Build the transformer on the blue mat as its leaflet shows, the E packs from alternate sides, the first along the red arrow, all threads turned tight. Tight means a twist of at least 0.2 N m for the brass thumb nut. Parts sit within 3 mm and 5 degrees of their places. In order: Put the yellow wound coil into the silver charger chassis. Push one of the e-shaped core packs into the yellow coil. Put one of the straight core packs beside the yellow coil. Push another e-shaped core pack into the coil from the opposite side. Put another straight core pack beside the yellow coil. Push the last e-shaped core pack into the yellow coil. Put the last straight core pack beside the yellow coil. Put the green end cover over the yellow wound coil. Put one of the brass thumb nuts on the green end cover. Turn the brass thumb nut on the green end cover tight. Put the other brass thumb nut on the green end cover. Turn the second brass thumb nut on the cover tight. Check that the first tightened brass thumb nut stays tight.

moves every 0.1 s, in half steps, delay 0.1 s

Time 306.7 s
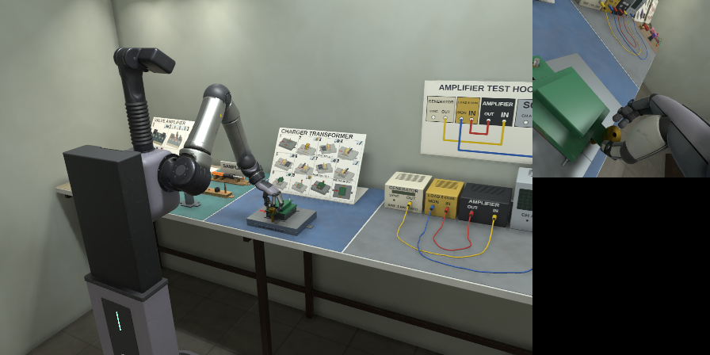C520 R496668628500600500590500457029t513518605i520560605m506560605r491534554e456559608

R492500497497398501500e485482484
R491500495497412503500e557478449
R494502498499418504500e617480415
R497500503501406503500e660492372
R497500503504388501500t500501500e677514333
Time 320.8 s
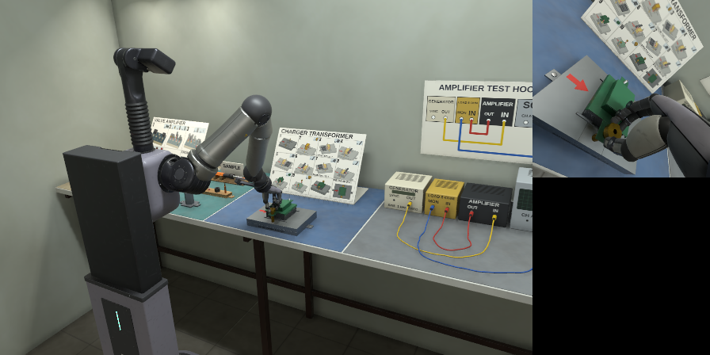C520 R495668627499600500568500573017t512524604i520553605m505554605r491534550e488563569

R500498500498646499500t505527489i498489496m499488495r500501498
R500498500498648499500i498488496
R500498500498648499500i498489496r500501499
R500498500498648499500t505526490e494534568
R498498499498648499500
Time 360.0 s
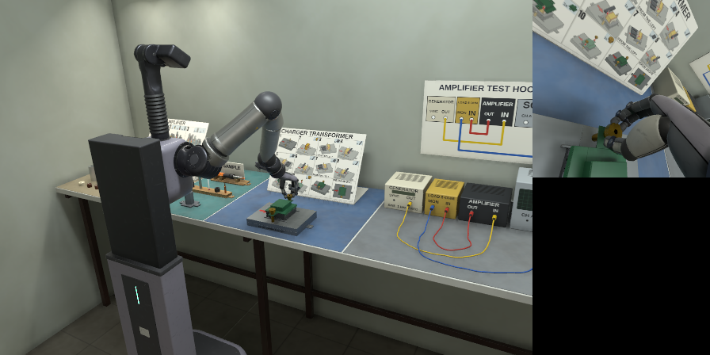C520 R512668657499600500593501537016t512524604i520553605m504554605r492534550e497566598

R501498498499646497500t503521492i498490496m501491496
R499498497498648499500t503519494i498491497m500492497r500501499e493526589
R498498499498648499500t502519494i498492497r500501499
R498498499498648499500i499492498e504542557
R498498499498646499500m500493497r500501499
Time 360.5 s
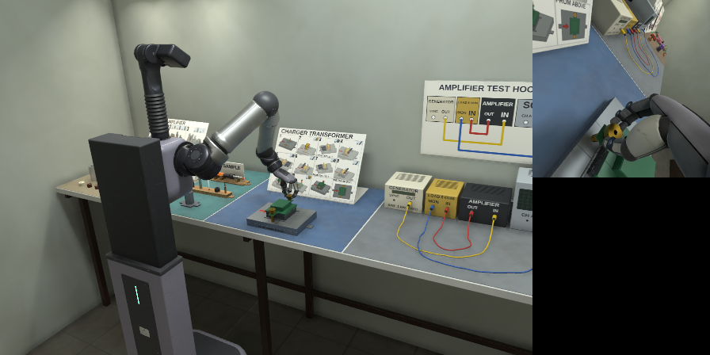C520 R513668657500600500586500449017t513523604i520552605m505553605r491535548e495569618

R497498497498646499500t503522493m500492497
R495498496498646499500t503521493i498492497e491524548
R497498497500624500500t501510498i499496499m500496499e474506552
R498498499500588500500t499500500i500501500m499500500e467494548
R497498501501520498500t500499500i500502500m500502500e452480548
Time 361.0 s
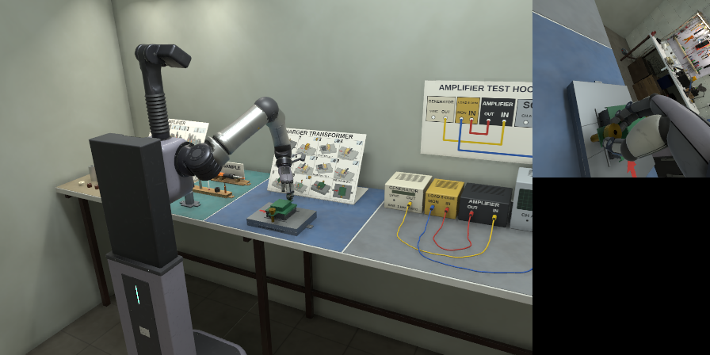C520 R512668656499600499498499400018t512523605i520552605m505553605r491536547e494575627

R497498501503448499500t500498500i500503500m500503500e431460547
R499498502503392499500t500497500i500504500m500504500
R500496500500364500500t500496500i500506500m500505500r500499503
R501496498500354500500t500498500r500499504e444440494
R498496499500352500500r500499504e451442484
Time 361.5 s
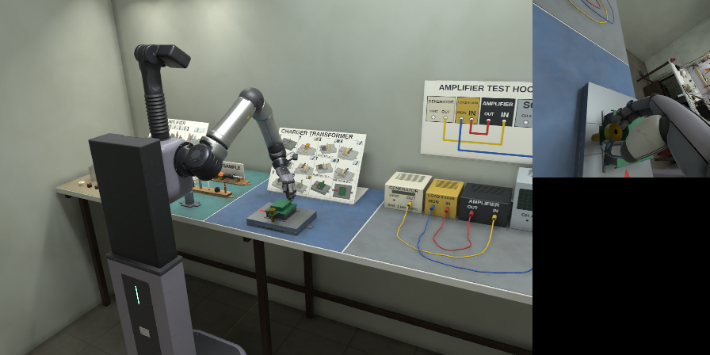C520 R512668657500600500542500409028t512518605i521558606m505559605r491536548e482568635

R498498499500352500500r500499505e461448473
R495498502500352500500i499500500r500499504e469454469
R496498500500354500500r500499504e488462457
R492498499499360502500e533476423
R492500499499364502500t501501500e573492384
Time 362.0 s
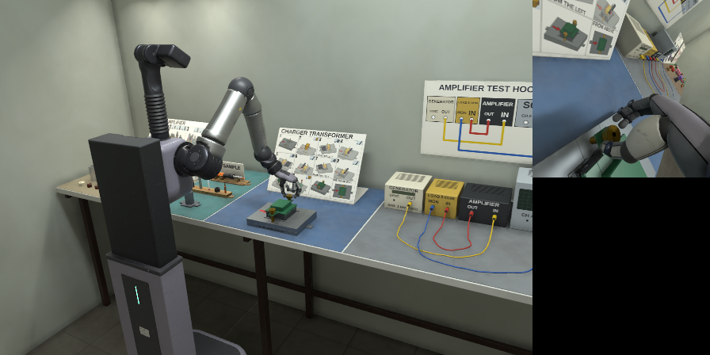C520 R513668656501600500599499490030t512518605i520560606m505560605r492534555e474557630

R491500501501362503500e604514340
R495500502502356501500t500506500i500494500m500495500e610540312
R495500502502352501500t500506500e597560308
R496500500503366499500t500506500i500494500m500495500
R497498501503408499500t500503499i500498499m500499499
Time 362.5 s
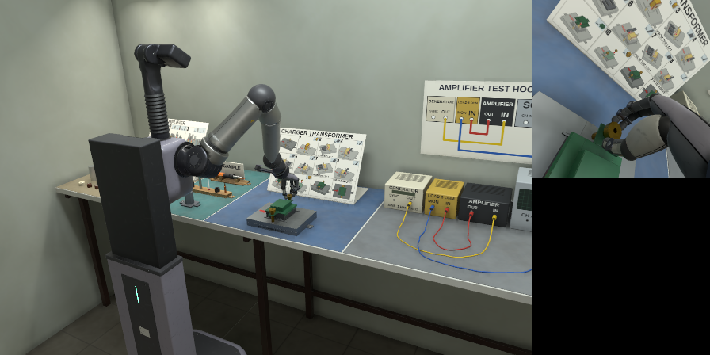C520 R512668656499600499564502577021t513522605i520556606m505556605r492534555e492560601

R497498501t501514496i499492498m500494498r500500499
Rt502524490i498487495m500489495r500500497
Rt503529487i498484494m500486494
R497498501
R497498501501504498500i498484495m500486494r500500498
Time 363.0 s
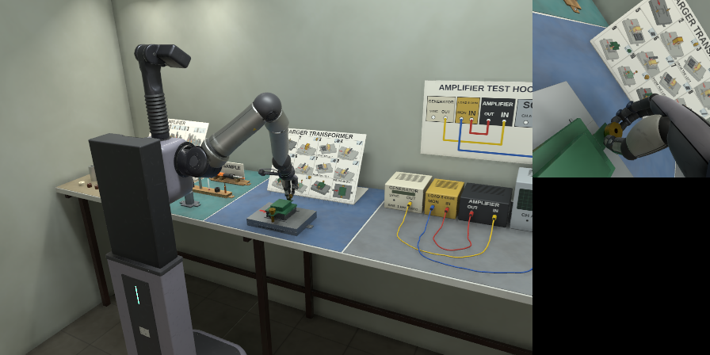C520 R512668656499600499538501592016t513526604i520554605m505555605r492534553e496565590

R499496504501538498500r500500498e506508496
R499498504500580500500r500500498
R499498502500618500500e507506539
R500498500498638499500t504526489i498488496m499488495r500500498e496494580
R500498500498646499500t504524490i498490496m499489495
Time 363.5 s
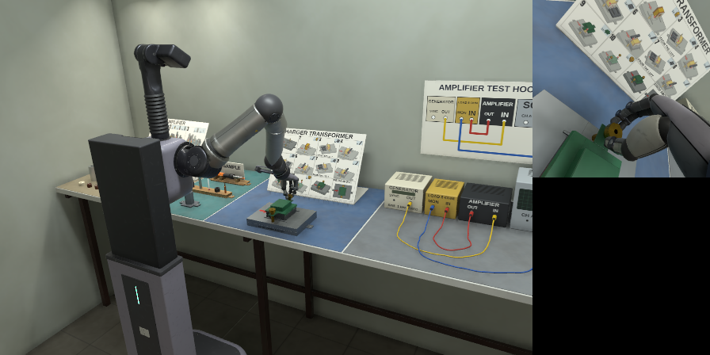C520 R512668656499600500573500568016t511525604i520553605m506554605r492534550e497566591

R500498500498648499500t504522492m499490496r500501498
R500498500499648497500t504521493i498491497m499491497r500501498
R501498498499648497500t504522492m499491496
R499498497496648499500t504523492r500501499
R498498499498648499500e498534574
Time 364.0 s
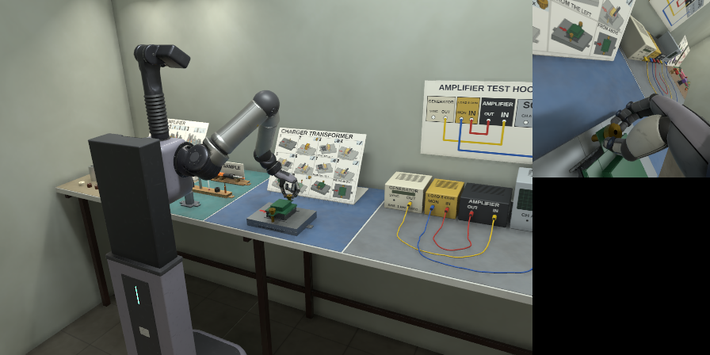C520 R513668657499600501597501474017t512523604i520553605m504553605r492535548e495567611

R498498499498648499500
R497498497498648499500e511546545
R497498497498648499500t504524491r500501499
R495498496497646501500t504521493i499492497m500493497e485520552
R497498497497618501500t501509498i500496499m500497499r500501500e468502557
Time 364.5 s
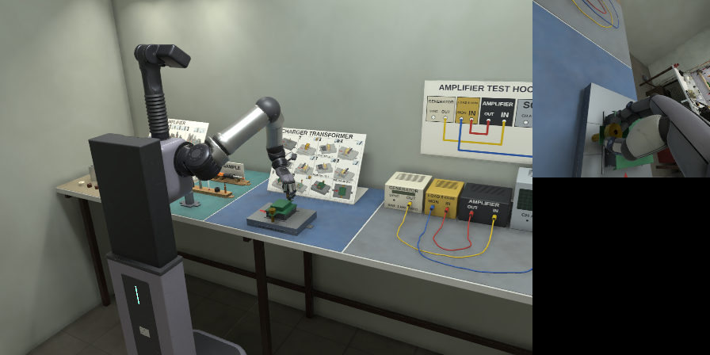C520 R512668656500600501528501404017t512524604i520553605m504553605r492536547e496574623

R496496499498576499500t500499500i500501500m500501500r500499501e462490552
R497496501501504498500t500498500i500502500m500502500e445474550
R498498499501436498500t500497500i499503500m500503500e430456546
R498496499501386498500t500497500i500504500m500504500
R498496499500362500500t500496500i500505500m500505500r500499503
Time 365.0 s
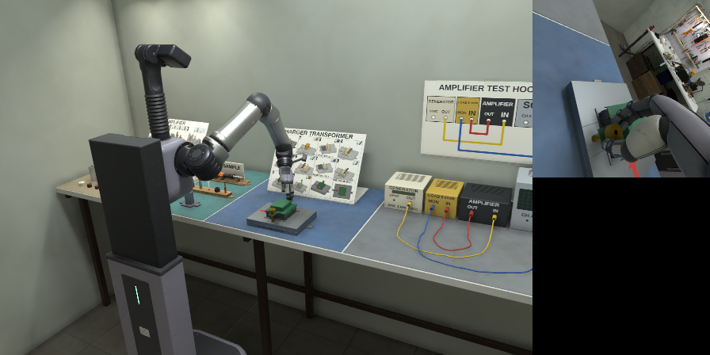C520 R513668656500600500508501400023t512520605i520555605m504556605r492535548e488572633

R498496499500354500500t501498500m501503500r500499505e445442493
R498498499500352500500r500498505e451446482
R497498501500352500500r500499505e463450473
R495498502500354500500t500501500e471456470
R493498502499360502500e493464457
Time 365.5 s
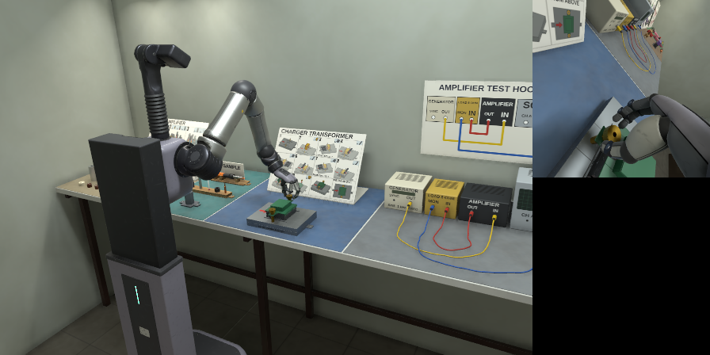C520 R513668656500600500589500454029t513518605i520560605m505560605r492533554e476560633

R492500499499364502500e545480414
R492500499499366502500e583498375
R494500500501360503500e606518334
R495500502502354501500t500506500i500496500m500496501r500500501e605542313
R495498502503350499500e589560316
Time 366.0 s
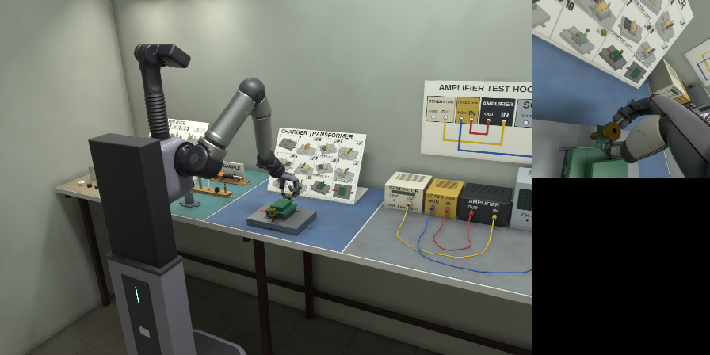C520 R513668656498600499588502547028t513519605i520560605m505560605r492533555e484557615

R495498502503370497500i500495500m500496500
R497498501503414497500t500504500i500495500m500495500
Rt501510497i499496499m500495498r500500499
Rt502521492i499491497m500490496r500500498
Rt503530486i498487495m500486493r500500497
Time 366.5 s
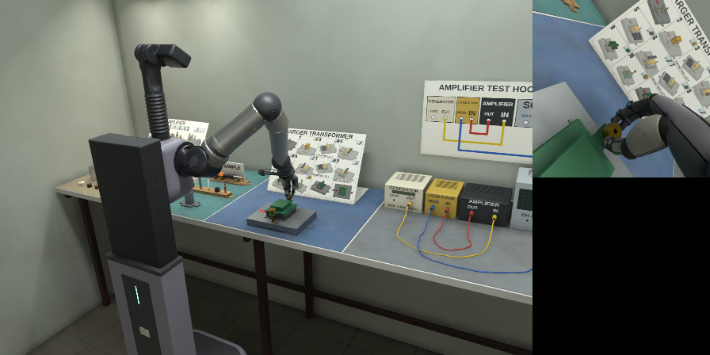C520 R512668656500600500539500592019t513524605i520555605m505555606r492533555e496565590

R497498501t503529487
R497498503500506500500t503529487i498486495m499485493r500500498e502504494
R499498504500542500500r500500498e504506500
R499498504500584500500r500500498
R499498502500622500500e506504547
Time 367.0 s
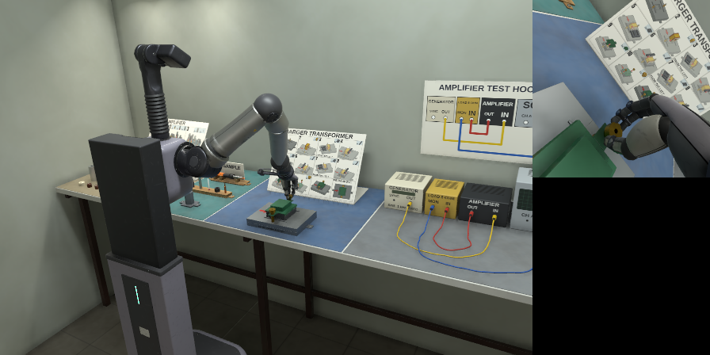C520 R512668656500600500548500588016t512525604i521554605m504554605r492533552e497566589

R501498503498640499500t503527488i498488496m501487494r500500498
R502498501498646499500t503526489i498489496r500500498
R502498501498648499500t503525490i498490497m500488495r500501498
R500498500498648499500t505524490i498491497m499489495r500501498e482504613
R500498500497648497500t505524491i498492497
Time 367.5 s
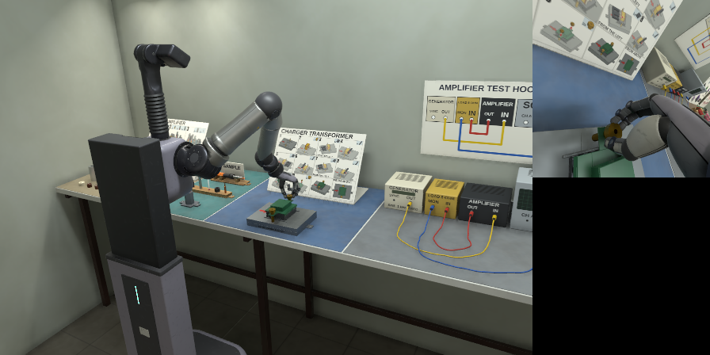C520 R512668657499600500597501522016t511525604i521553605m506554605r492534549e497567603

R501498498497648497500t505523492i498492498m500490496r500501499
R499498497499648497500r500501499e496534575
R499498497498648499500t504524491
R499498497498648499500e513548541
R497498497497648501500t504522492i498493497m499492496r500501499e508542537
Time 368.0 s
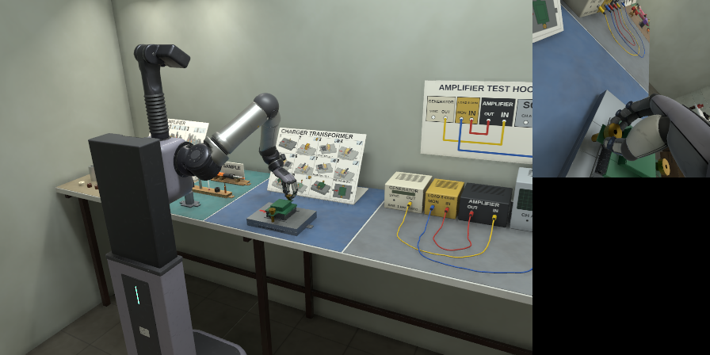C520 R512668657500600501562501422017t512524604i520553605m505554605r492535547e495571620

R497500497497644501500t504517494i499495498m500493497e483520551
R497498497498614499500t501507498i500498499m500497499r500501500e469502555
R496498499498572499500t500499500i500501500m501501500r500499501e462490550
R497498501501498498500t500499500i500502500m500502500e445472552
R497498501501430498500t500498500i500503500m500503500e430456546
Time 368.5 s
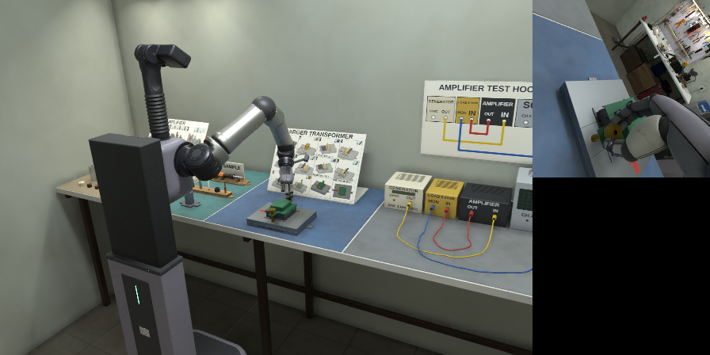C520 R512668656499600500489500401020t511522605i520554605m506555605r492536547e492575630

R498496499501382498500t501497500i500504500m500504500
R498496499500360500500t501496500i500505501m500505500r500499503
R498496499500352500500t501497500m500503500r500499505e446442491
R498496499500350500500t501499500r500499505
R496498500500352500500r500500505e463450473
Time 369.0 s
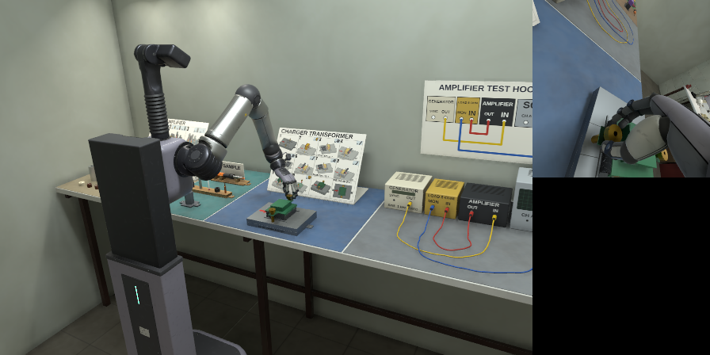C520 R513668656500600500556500417029t512518604i520559605m506560605r492534550e479565635

R495498502500356500500t500501500e471456468
R493498502499360502500r500500502e501468451
R492500499499366502500e550482410
R492500499499364502500e586498370
R493500502502360501500e609520333
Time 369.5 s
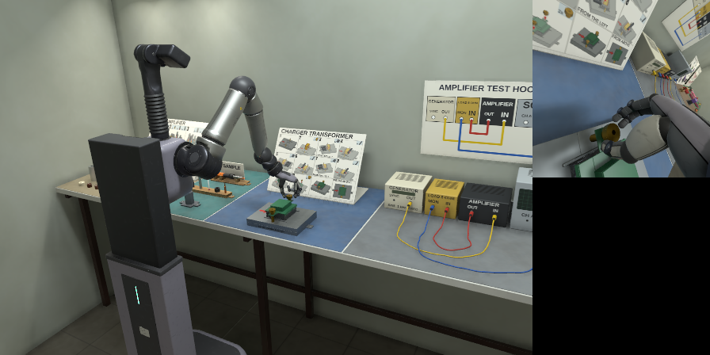C520 R513668656499600499599501512029t512518605i520560606m506560605r492534555e476556627

R495498502502354501500t500505500i500494500m500495500r500500501e604544312
R495498502502352501500e587560317
R496500500503376499500t500505500i500493500
R497500501503418497500t500504500i499498499m500495500
Rt500505498i499495498m500497499r500500499
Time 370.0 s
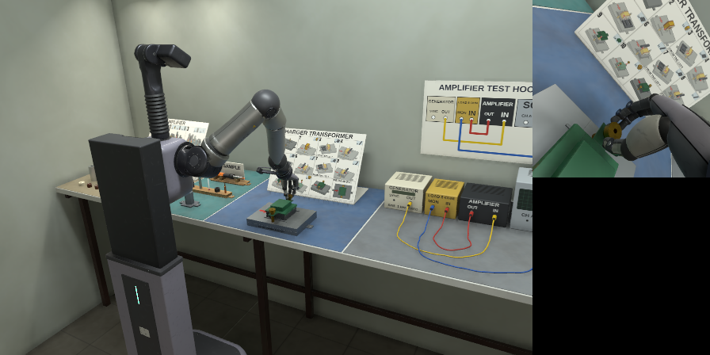C520 R512668656499600499548501588020t513523605i521555606m505556605r492534556e495563593

Rt501516495i498489497m499492497r500500498
Rt502521492i498487496m499491495
Rt503523491i498487496m500490495r500500497
R497498501500508500500t502520493i498489496m500492496
R499496502500546500500m500492497r500500498e503504503
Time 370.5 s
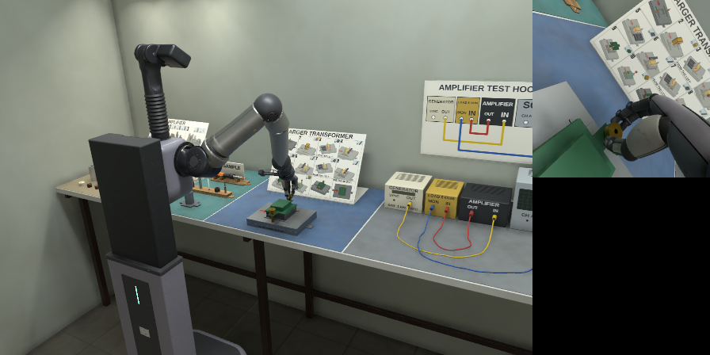C520 R512668656500600500538500592017t513525604i520554605m505555604r492534553e497566589

R499498502500590500500m500491497r500500498
R499498502500624500500t503521492r500500498e505504549
R500498500498640499500t504524491i498488496m500490496r500500498
R500498500498644499500t504527489i498486495m500489495r500500498
R500498500498646499500t505529488m499488495r500501498
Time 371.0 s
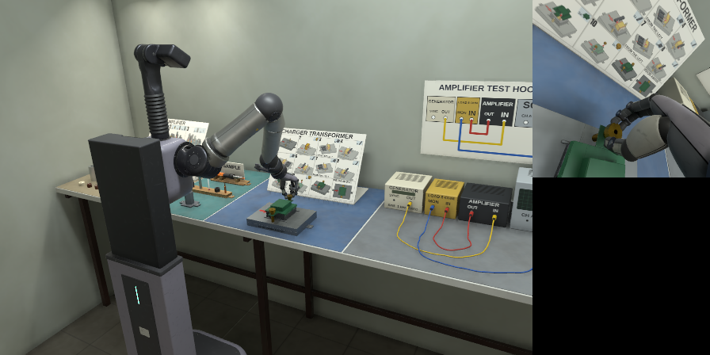C520 R512668657499600500588501548017t512524604i520553605m505554605r492534550e497566595

R501498498498646499500r500501498e482506611
R499498497498648499500t505528488
R499498497498648499500t504527488i498488495m500490495r500501499
R498498499498648499500t504526490i498488496m501491496r500501499e496534573
R498498499498646499500t503525490i498489496m501492496
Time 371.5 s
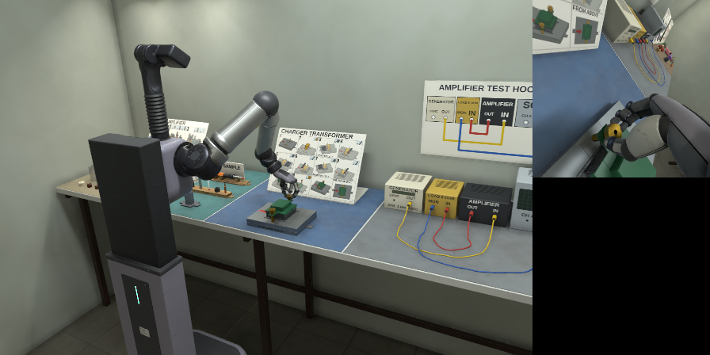C520 R512668657499600500587501451016t512524604i520552605m504553604r492535548e495568616

R498498499498646499500t504524490e512546543
R497498497498646499500t504523491e506538536
R497498497498640499500t503518494i498492497m499493497e481516551
R497498497498610499500t501506498i499497499m500498499e468500552
R498496499t500499500i500501500m500501500e461488547
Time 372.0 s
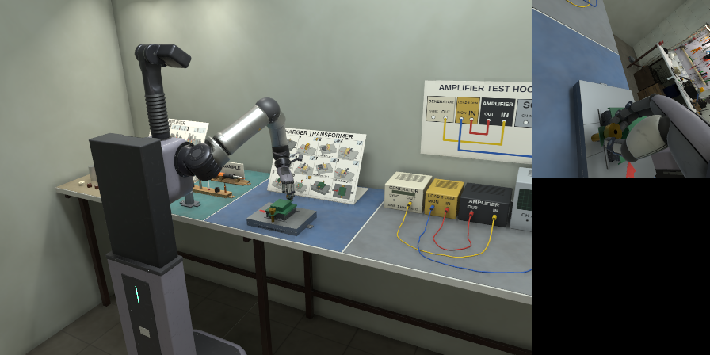C520 R512668656499600499506499400017t512523604i520552605m505553604r492536547e495575626

R497496501503490499500t500498500i500502500m500503500e441470549
R500496500503424499500t500498500i500504500m500504500
R500496500503378499500t500497500i500504500m500505500
R500496500501358498500t500497500i500505500m500504501r500499504
R500498500500352500500t501498500m500502501r500498505
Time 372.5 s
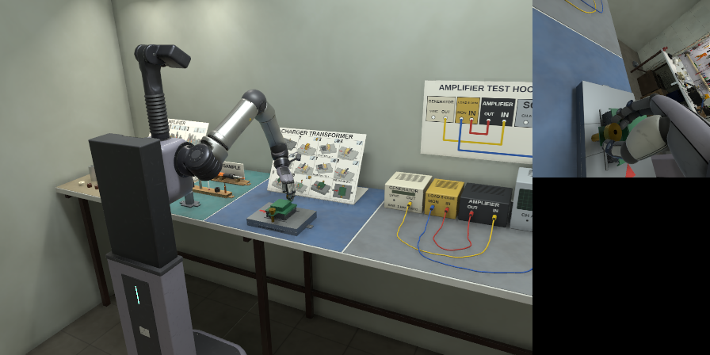C520 R512668656500600500531500405026t511520604i521557605m505559604r492536547e484569635

R498498499500352500500r500498506e447444487
R496498500500354500500i499501500r500499504e462450475
R496498500500356500500r500500503e473456469
R494498500499360502500t500501500r500500502e504468448
R492500499499364502500e554484405
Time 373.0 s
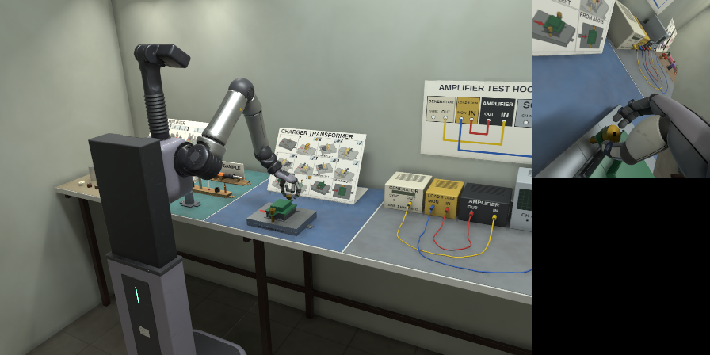C520 R513668657501600500597499477030t513518604i520560605m505560605r492534554e475558632

R491500501499364502500e590500365
R493500502501360503500m500499500e608524329
R495498502502354501500t500504500i500496500m500495500e602546312
R495498502502352501500e584562318
R495498502503378499500t500504500i500496500m500495500
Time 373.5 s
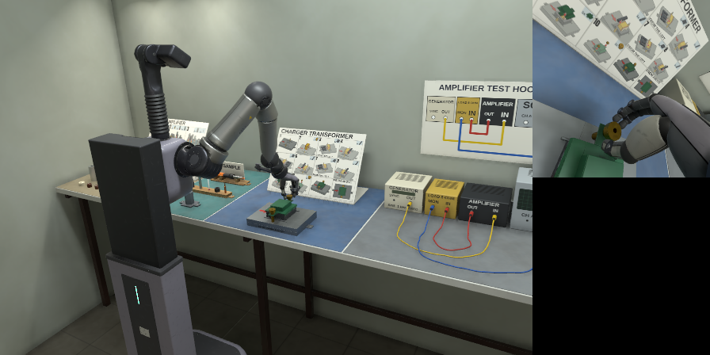C520 R512668656498600499574502567025t513520604i520558605m505557605r492534555e489559606

R497500501503424497500t500503500i501500500m500499500
Rt500503500i500501500
Rt500501500i500499500m500498499
R497498501500498500500t501511497i499493499m500492497r500500499
Rt502522492i499488496m499487494r500500497
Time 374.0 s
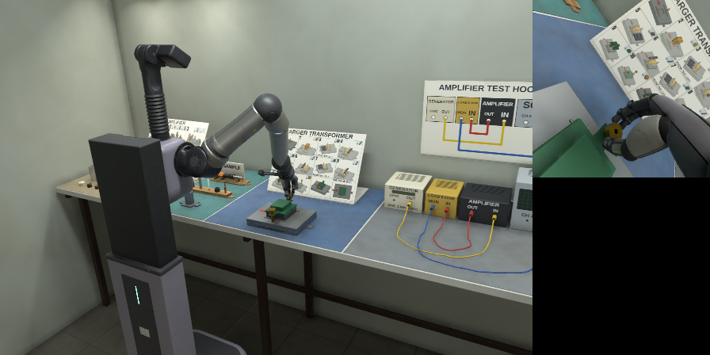C520 R512668656500600500539500592021t513523604i520557605m505556606r492534555e496566589

Rt502516495i499492498m500490496
Rt502517494i499492498m500489496
Rt501519494i498492498m500489496r500500498
Rt501519493r500500498
R497498501r500500498
Rr500500498
hold
Rr500501498
hold
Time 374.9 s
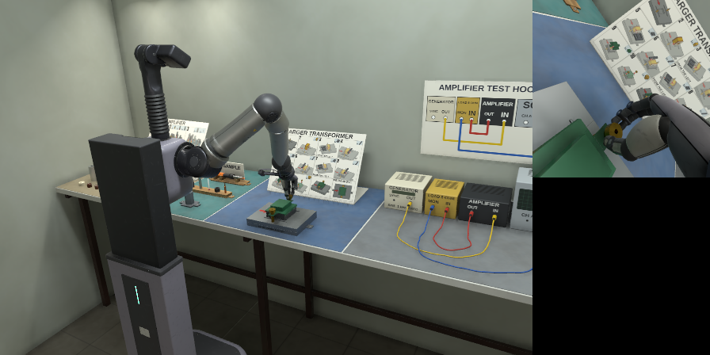C520 R512668656500600500539500592017t513525604i519554605m505555605r492534549e496566589

R497496501
hold
R499496504500510500500r500501499
R499498504500550500500e504502506
R499498504500592500500
R499498502498626499500t502521492i499492497r500501499e505502551
R500498500498640499500t502524491i499491497m499488495
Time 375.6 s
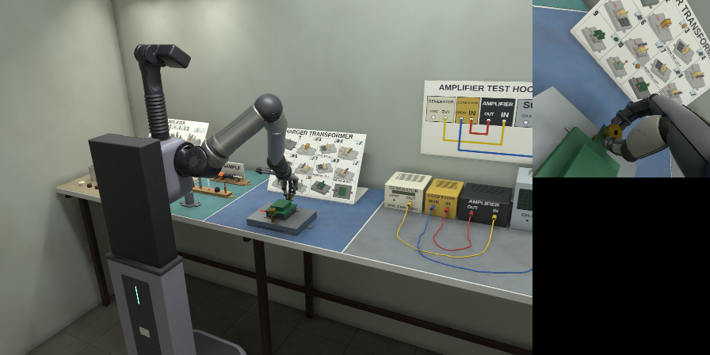C520 R512668657499600500564500577018t512524604i519553605m505554605r492536547e497566590

R500498500498646499500t503527489i499490496m499486494e494500602
R498498499499648497500t504528488i499489496
R499498497499648497500
R499496497496648499500
R499496497498646499500
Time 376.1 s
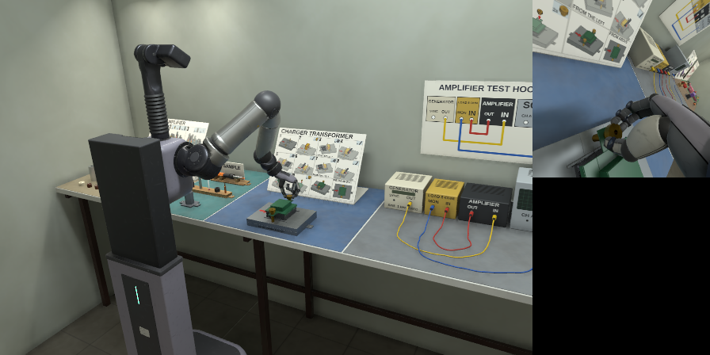C520 R512668657499600501599501487016t512524604i520553604m504553605r492536547e496567609

R498496499498648499500
R496498499498648499500e502538558
R496498499498648499500
R497498497498646499500e505538538
R495498496498638499500t502520493i498493498m500491496e479514550
